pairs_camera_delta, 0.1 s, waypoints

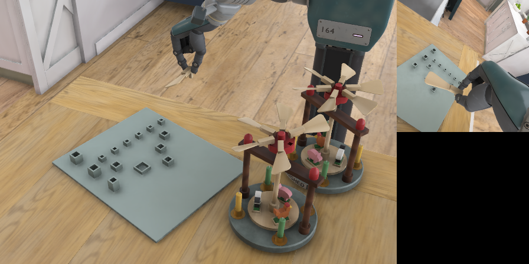R -18 -143 1084, 3 80 60, -83 -31 46, 0, tips 16 36 124, 17 57 126, 6 45 63, -10 43 56, -22 41 51. Base. Camera 869, 0 -79 -62

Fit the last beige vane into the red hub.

position x=+46 y=+13 z=-43 rotation rx=-0.8 ry=-13.6 rz=-11.4 thumb thumb_x=+4 thumb_y=+15 thumb_z=-5 index index_x=+1 index_y=-15 index_z=-6 middle middle_x=+0 middle_y=+0 middle_z=+0 ring ring_x=+0 ring_y=-1 ring_z=+0 little little_x=+0 little_y=+0 little_z=+0 | base forward=+0 left=+0 turn_left=+0.0
